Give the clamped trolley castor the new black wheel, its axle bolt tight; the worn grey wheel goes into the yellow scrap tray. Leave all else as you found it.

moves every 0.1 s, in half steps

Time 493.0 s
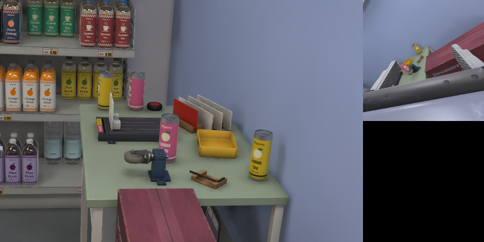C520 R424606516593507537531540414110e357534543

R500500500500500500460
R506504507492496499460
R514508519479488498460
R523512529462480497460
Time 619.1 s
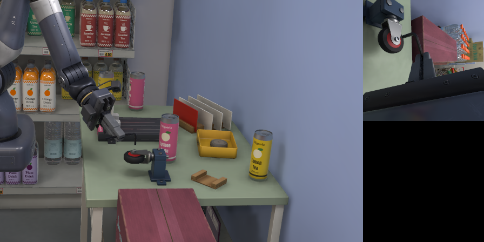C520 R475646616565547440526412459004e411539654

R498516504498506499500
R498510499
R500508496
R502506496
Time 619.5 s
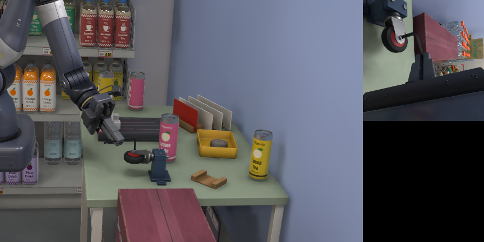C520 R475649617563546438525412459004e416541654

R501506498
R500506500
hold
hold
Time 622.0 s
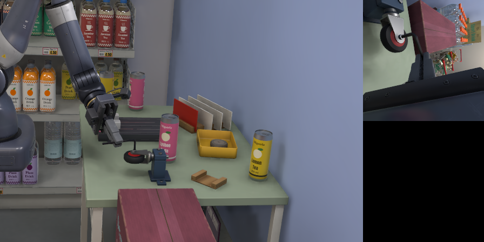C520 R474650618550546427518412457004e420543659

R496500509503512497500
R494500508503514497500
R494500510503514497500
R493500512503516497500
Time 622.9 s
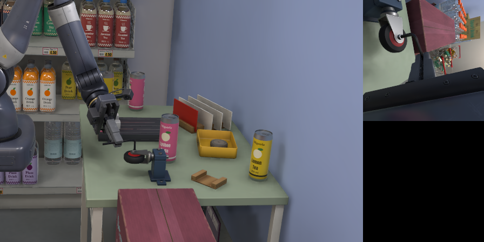C520 R474650617546546424518411457004e421543660

hold
R500496504500496500500
R501494503497492503500
R501490503497492501500
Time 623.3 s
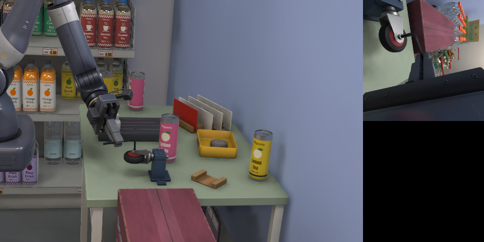C520 R474650617547545424521411460004e421543660

R501482503500496500500
R504470502504508500500
R508464497509524499500
R519472497517542501500
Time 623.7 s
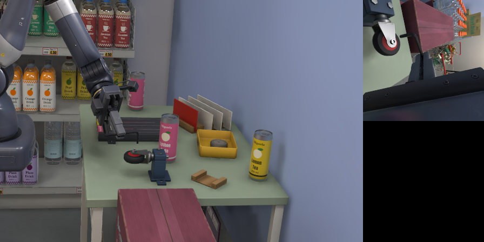C520 R475644617539549422516413453004e415540660

R530486500525556502500
R544498503532560502500
R556506506537556500500
R570512510542552498500
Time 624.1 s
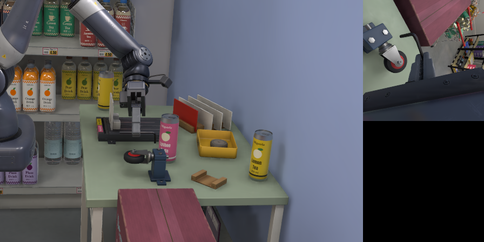C520 R486644618505569428491428431004e421543659

R580516512545550495500
R585522514549546492500
R590526514551542487500
R593530515553540481500
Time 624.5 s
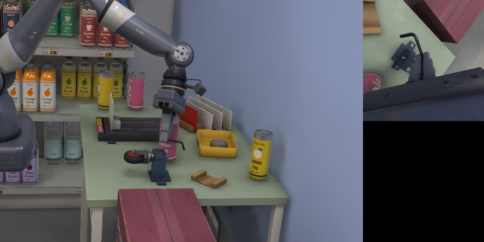C520 R505649621491591459462459417004e436553653

R593534517554536479500
R588538517557532474500
R580540516554528469500
R571542517554526464500
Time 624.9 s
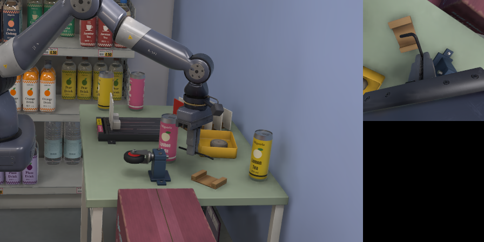C520 R523658625505600501440503420004e445563643

R558544516550522463500
R542552509540518467500
R526558505529514473500
R511550505517508485500
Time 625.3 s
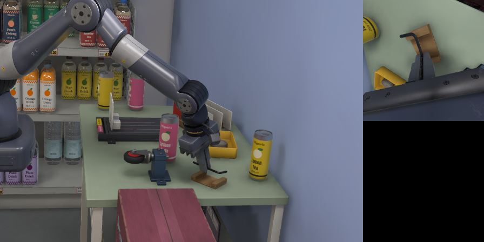C520 R532669627527593526436537433004e448569634

R501532503
R497514501
R497504501
hold
hold
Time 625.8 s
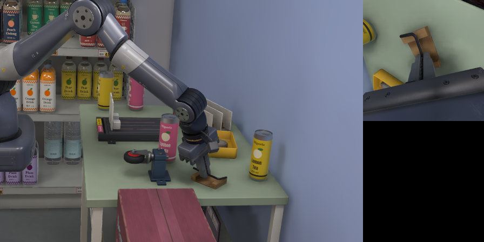C520 R532672627528592527436538433004e449572634

hold
hold
R496498500
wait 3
R498500499
R498504499501500498510
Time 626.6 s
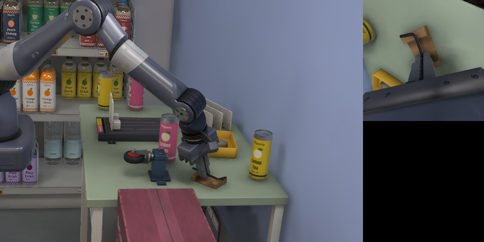C520 R532673627527592527436538433004e449571634

R497504501501500498506
R497500501
hold
hold
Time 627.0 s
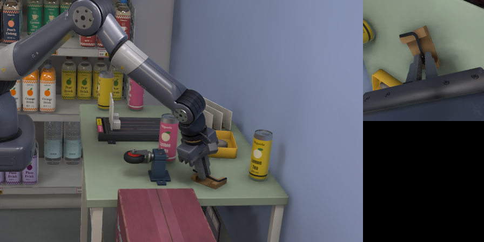C520 R532673628528592527436539433010e449572633

hold
R493480495
R487460490498500499530
R477438488494500500500
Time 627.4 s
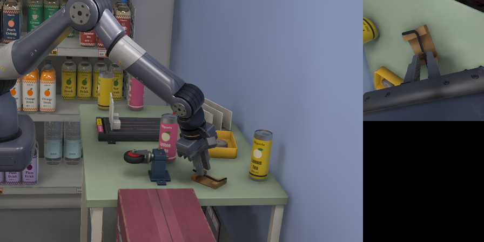C520 R530668626528592526436538433020e447569633

R471424492490502498500
R467414501487502495500
R463410511485500494500
R466410514485500494500
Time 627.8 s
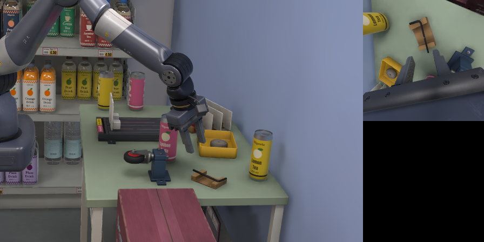C520 R523649627532593516437534430040e436555638

R470412514485502494500
R480432511489502495500
R490454504493500497500
R497474501496500498500
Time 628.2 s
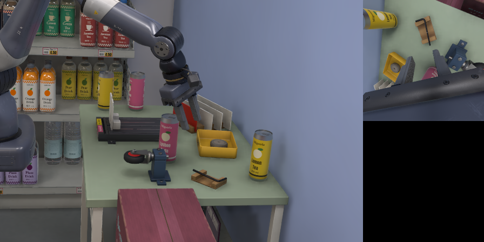C520 R520636628536593509438531428040e425547643

hold
hold
hold
hold
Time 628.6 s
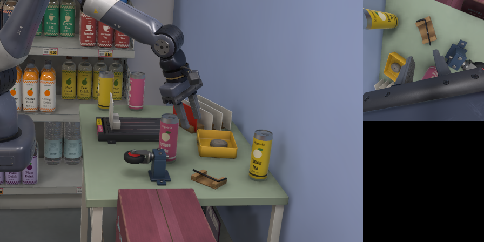C520 R520636629536593509437531428040e425546644

hold
R498500499
hold
hold
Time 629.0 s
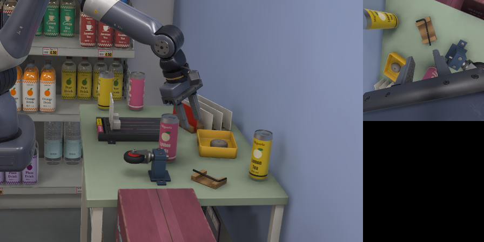C520 R520636629536593509437531428040e425546644

hold
hold
hold
hold
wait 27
done
